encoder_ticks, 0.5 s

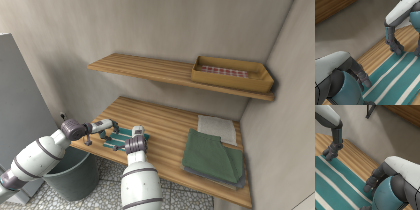R joints 41 24 -29 99 17 -50 17, 787 -104 822, 32 10 -94, 90 29 34, 34, tips 21 31 153, 30 85 155, 6 86 155. L joints 36 13 -21 101 14 -54 5, 773 67 822, 33 -11 -94, -88 32 -34, 34, tips 21 -31 153, 30 -85 154, 6 -85 154. Torso joints 501. Base. Camera 246 -394 1504, 78 26 -57, 33 -94 2
2514,2320,1720,3178,2241,1475,2240,34,21,31,153,30,85,155,6,86,155,2459,2201,1811,3195,2206,1438,2107,34,21,-31,153,30,-85,154,6,-85,154,501,0,0,2048

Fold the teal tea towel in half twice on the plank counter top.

2511,2318,1719,3170,2238,1485,2239,34,21,30,153,30,85,155,5,86,155,2455,2201,1810,3187,2205,1450,2106,34,21,-31,153,30,-85,154,6,-84,154,501,0,0,2048
